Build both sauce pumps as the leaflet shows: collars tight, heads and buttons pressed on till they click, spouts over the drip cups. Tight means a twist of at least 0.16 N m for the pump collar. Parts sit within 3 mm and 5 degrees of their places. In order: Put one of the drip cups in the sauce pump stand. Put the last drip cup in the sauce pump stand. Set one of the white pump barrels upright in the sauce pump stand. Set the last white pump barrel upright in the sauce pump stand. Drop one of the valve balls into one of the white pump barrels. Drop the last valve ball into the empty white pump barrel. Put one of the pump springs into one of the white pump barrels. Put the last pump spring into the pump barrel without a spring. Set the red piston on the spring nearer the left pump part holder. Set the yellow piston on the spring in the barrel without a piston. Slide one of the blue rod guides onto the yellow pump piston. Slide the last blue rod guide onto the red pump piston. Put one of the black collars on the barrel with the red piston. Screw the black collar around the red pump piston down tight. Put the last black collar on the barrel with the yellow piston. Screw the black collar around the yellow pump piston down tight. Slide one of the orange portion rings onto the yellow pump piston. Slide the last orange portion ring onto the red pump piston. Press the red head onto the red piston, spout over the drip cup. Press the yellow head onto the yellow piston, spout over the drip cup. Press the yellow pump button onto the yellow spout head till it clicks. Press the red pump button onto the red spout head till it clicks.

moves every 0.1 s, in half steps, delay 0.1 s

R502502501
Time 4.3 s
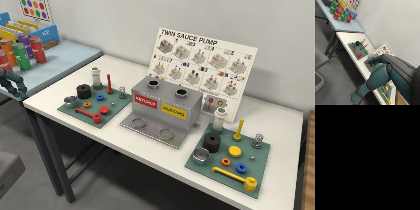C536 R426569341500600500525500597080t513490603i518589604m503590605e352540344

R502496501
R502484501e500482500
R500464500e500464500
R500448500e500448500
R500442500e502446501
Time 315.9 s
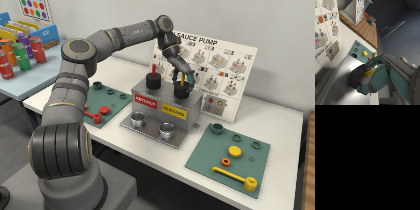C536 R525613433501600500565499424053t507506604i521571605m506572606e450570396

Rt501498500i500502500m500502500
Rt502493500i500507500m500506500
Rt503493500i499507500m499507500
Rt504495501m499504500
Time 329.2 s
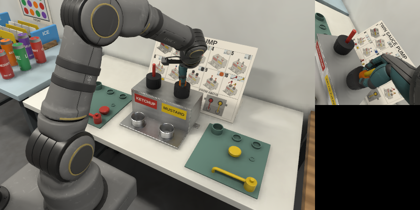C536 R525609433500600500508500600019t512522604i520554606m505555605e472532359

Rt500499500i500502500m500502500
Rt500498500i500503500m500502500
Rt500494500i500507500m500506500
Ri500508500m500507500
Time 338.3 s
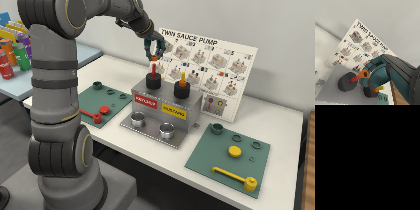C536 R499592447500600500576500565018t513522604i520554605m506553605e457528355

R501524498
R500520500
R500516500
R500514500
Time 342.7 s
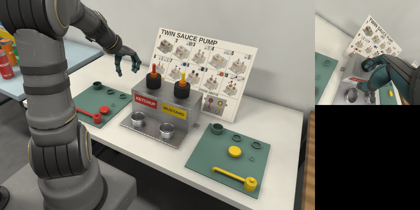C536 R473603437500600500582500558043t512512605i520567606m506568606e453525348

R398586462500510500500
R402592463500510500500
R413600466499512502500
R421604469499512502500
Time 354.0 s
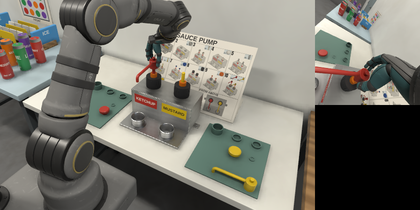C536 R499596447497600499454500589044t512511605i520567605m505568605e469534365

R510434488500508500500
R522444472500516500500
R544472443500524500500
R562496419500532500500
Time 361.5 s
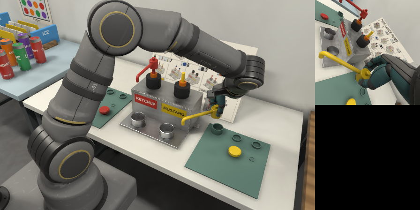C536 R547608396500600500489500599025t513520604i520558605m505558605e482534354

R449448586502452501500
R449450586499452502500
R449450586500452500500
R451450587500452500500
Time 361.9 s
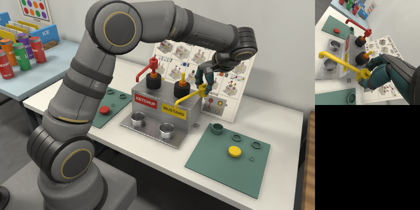C536 R538599411500600500461500592025t513520604i520558605m505558605e481535357

R449450586502452501500e510528543
R451452584502454501500
R454458577502462501500
R463466564500470500500
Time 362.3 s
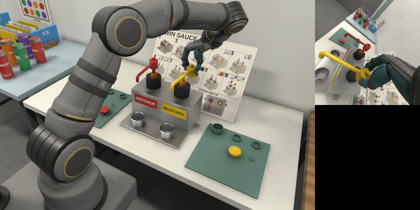C536 R529590426500600500436500577025t513520604i520558605m505558605e482539364

R477480538500482500500
R490492518
hold
hold
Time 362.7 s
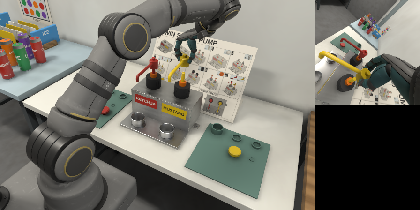C536 R525586432500600500428500570025t513520604i520558605m505558605e484543369

R500502500
R500502500
R500510500499500502500
R502518501497500503500
R503524500496502505500
R503524500496502505500
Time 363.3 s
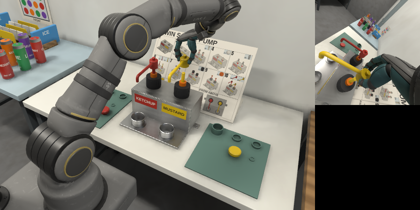C536 R525587432499600499428500570025t513520604i520558605m505558605e485544369

R503524500496502505500
R502524501496500505500
R502522501
R500518500
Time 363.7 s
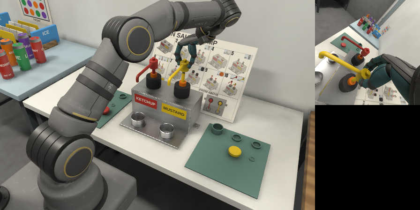C536 R525591433497600497429500571025t513520604i520558605m505558605e486546370

R500514500
R500514500
hold
hold
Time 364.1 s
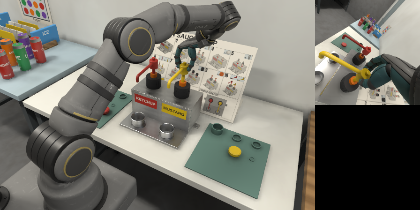C536 R525593433496600496429500570025t513520604i520558605m505558605e486546370

hold
R500508500t501516496i499491498m499493498
R500512500t501518495i499490497m499492498
R500516500t501519495
R500518500
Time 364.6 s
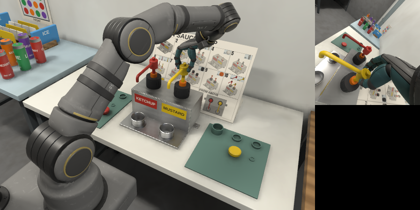C536 R525594433496600497429500570025t512521604i520558605m505558604e486546370

R500518500
R500520500
R502522501
R503522500
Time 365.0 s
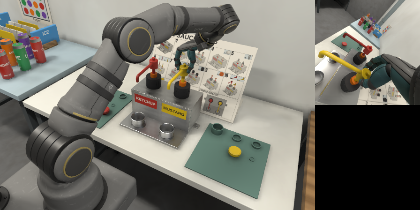C536 R525595433496600497429500570024t512521604i520557605m504558604e486546370

R503522500
hold
R500510500
R502506501
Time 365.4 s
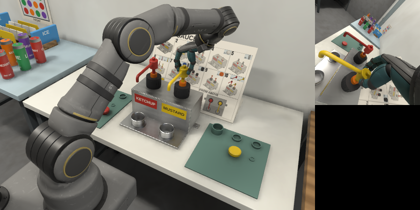C536 R525596432496600497429499570024t512521604i520557605m504558604e486546371

R502502501
R502498501
hold
hold
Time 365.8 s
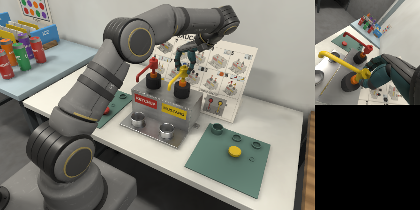C536 R525596433496600496429500570024t512521604i520557605m504558605e486546371

hold
Rt502514496i499493498m500494498
Rt500505499i500498499m500498499
Rt500499500i500501500m500501500
Rt500499500i500501500m500501500
Rt500498500i500502500m500502500
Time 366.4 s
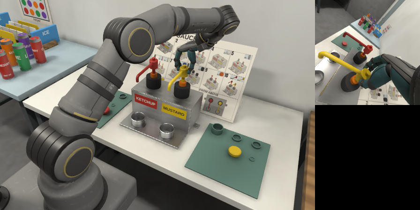C536 R525596433496600496429500570028t512519604i521559605m504560605e486546371

Rt500498500i500502500m500502500
Rt500494500i500505500m500505500
Rt501493500i500507500m500507500
Rm501505500
Ri499503500
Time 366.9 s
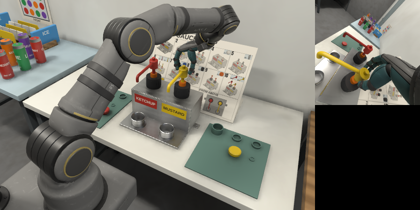C536 R525596433496600496429500570038t512514604i521564605m504565605e486546371

hold
Rm500501500
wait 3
R500474500500502500500t500495500i500506500m500505500
R501448498500504500500
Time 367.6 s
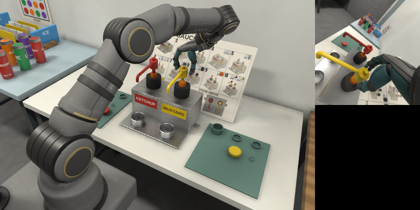C536 R525596433496600496429500570044t513511604i520567605m505568605e486546371

R508432491500510500500i500504500
R518440479500518500500
R540470458500528500500
R558500436501534498500
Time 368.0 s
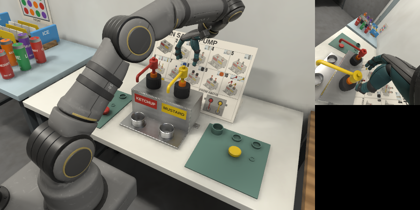C536 R527585431496600497434500575053t513506604i520572605m505572605e486545369

R573534423501540498500
R576552418500542497500
R576568418500542497500e503490479
R575576420500542497500
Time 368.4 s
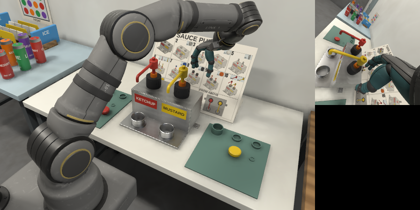C536 R539590418496600498454500589054t513506604i520572605m505573605e486541363

R571582424500542497500
R570586426500544497500
R566588427500544497500
R563592430500544497500
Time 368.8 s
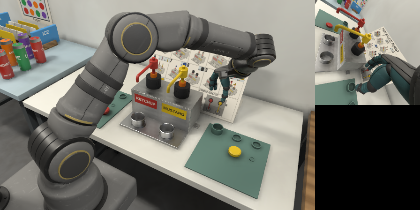C536 R552604405497600499478500598054t513506604i520572605m505573605e488541360

R561596433500544497500
R559600438498544496500
R554606441500544497500
R546608450500540497500
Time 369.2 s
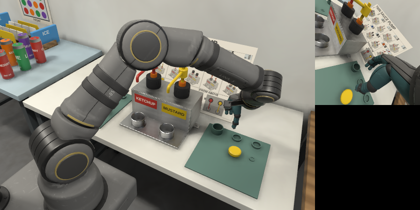C536 R563621393498600500504500600054t513506604i520572605m505573605e493543358

R533598462500534497500
R521578479500524497500e519524509
R509548489500514497500
hold
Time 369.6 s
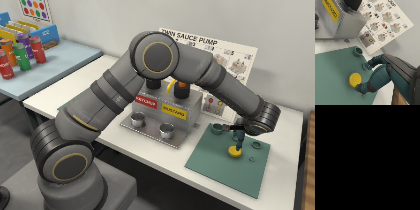C536 R568636387499600500524500597054t513506604i520572605m505573605e499549358

hold
hold
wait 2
R500524500
R500546500
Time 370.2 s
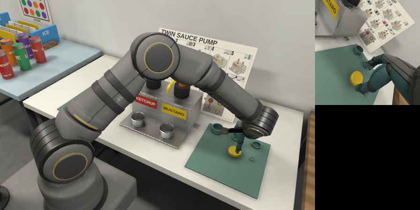C536 R569638387500600500525500597054t513506604i520572605m505573605e499549359

R500556500
R500546500
R499528502
hold
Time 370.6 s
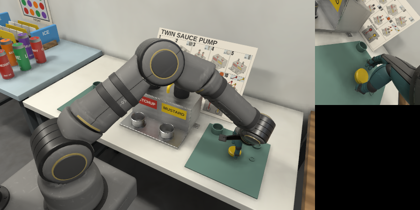C536 R569645387500600500525500597054t513506604i520572605m505573605e502553359

hold
hold
Rt500504500i500497500m500497500
Rt500506500i500494500m500495500
hold
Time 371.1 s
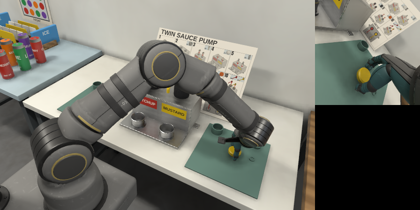C536 R568647387500600500525500597050t513508604i520571605m505571605e502554359

Rt500505500i500495500m500495500
Rt500504500i500495500m500495500
Rt500504500i500495500m500495500
Rt500501500i500498500m500495500
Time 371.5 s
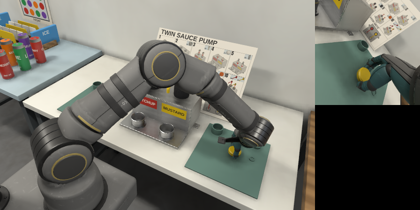C536 R568647387500600500525500597039t513513604i520564605m505565605e502554359

Ri501500500m501500500
Rt500506500i500498500m500499500
Rt501511498i499496499m500497499
Rt501513498i499494499m499495499
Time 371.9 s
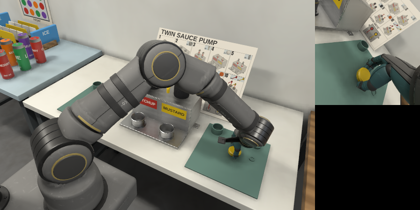C536 R568647387500600500525500597038t513514605i520564605m506564605e502554359

Rm500494498
Rt501512498i499492499m500493498
hold
hold
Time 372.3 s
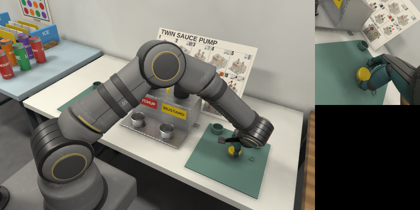C536 R568647387500600500525500597036t513515604i520563605m505563605e502554359

R500478500
R497452503
R488416514
R475396526
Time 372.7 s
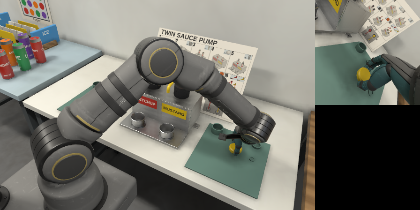C536 R568642387500600500525500597036t513515604i520563605m505563605e501552359

R462386541
R454388550
R445396561
R439402567
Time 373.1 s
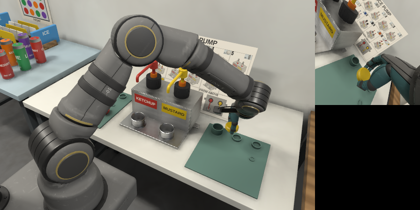C536 R562622394500600500525500597036t513515604i520563605m505563605e491541358

R434408570
R431412573
R429416576
R427418577
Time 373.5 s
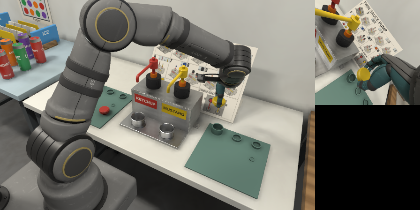C536 R550606406500600500525500597036t513515604i520563605m505563605e479533356

R425422580
R424426582
R424430585e460490497
R425434583e465494501
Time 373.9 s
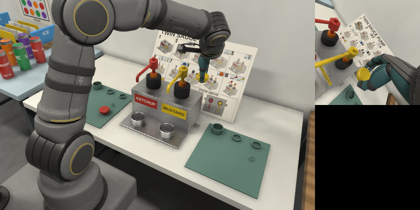C536 R537592420500600500525500597036t513515604i520563605m505563605e469529353

R436444571
R448458553
R470476532
hold
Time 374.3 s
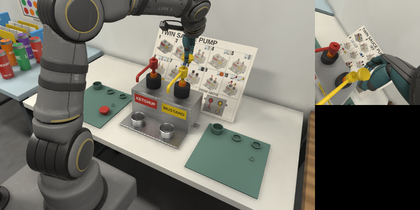C536 R526582432500600500525500597036t513515604i520563605m505563605e464528354

hold
hold
R497512497
R495520493502500501500
R495528493
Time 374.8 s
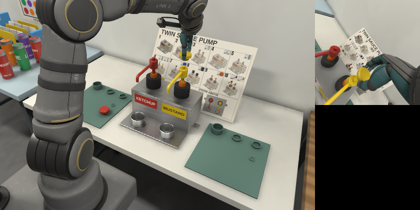C536 R525582433500600500525500597036t513515604i520563605m505563605e464528354

R497528495
R498526499
R500520500
R500518500
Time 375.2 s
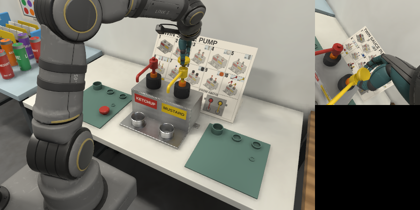C536 R524586432499600501525499597036t513515604i520563605m505563605e464528353

R500516500
hold
hold
hold
